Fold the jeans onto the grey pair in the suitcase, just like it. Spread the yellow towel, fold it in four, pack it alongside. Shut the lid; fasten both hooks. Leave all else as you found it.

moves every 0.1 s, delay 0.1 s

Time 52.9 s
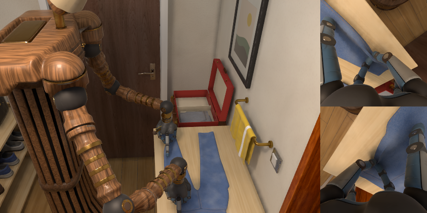C536 R517817473500600500600500504000t500498677i629500671m500518676r374500673e459714393 L505817590500600500400500496000t500506680i628500671m500487677r372500670e415742643

Ri501500499 Li491500505r509500504
Rr496500497 Li494500503r508500504
Lr506500503
Li497500501
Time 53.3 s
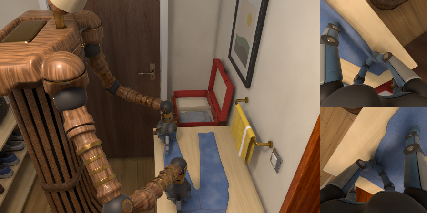C536 R517817473500600500600500504000t500498677i624500674m500518676r374500673e459714393 L505817590500600500400500496000t500506680i619500676m500487677r382500676e415742643

R500500499 L500500500i497500501
R501498499 L500498500i497500501
R502495500 L501495501
R502492500 L503491501
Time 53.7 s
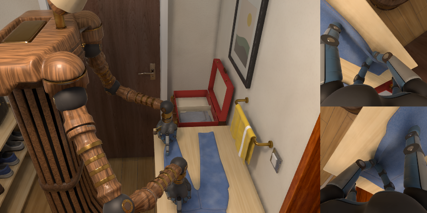C536 R518817473500600500600500504000t500498677i624500674m500518676r377500675e459714393 L506817590500600500400500496000t500506680i616500677m500487677r385500677e415742643

R503490499 L504488500
R503489499 L503488500
R502489500 L503489501
R502489500 L504489501
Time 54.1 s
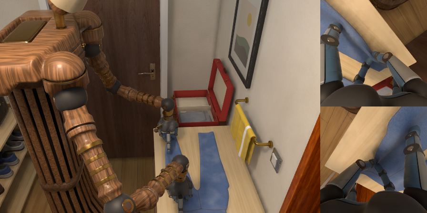C536 R519813473500600500600500504000t500498677i624500674m500518676r377500675e460713392 L507812590500600500400500496000t500506680i616500677m500487677r385500677e417742643

R503490500 L503489500
R503491500 L503490500
R502493500 L502492501
R501495500 L501494501
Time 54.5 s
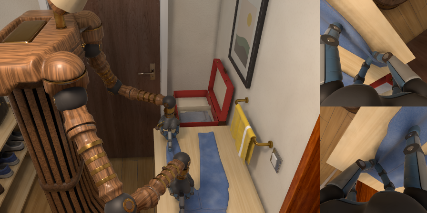C536 R521809473500600500600500504000t500498677i624500674m500518676r377500675e461711392 L509807590500600500400500496000t500506680i616500677m500487677r385500677e419742643

R500496500
hold
L499499500
hold
hold
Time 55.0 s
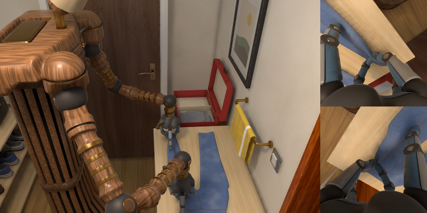C536 R521807473500600500600500504000t500498677i624500674m500518676r377500675e461711392 L510806590500600500400500496000t500506680i616500677m500487677r385500677e420742643

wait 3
R501496500 L502496501
R504492501 L507491501
R508488501 L511487501
R511485501 L515484501
